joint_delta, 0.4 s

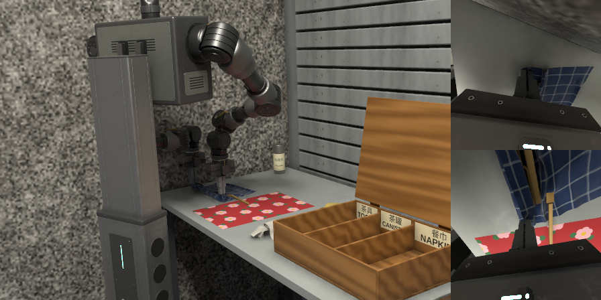R joints 57 0 -107 81 -67 -30 103, 364 -14 44, 0 0 -100, 92 -39 0, 1. L joints 5 1 -20 92 23 -96 67, 429 185 46, 0 1 -100, 94 -33 0, 2. Torso joints 944. Base. Camera -1255 -1229 639, 79 58 -21, 58 -81 -6

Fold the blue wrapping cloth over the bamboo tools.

R492480484510498488536499 L474507511520497506485498 T499 B500500500
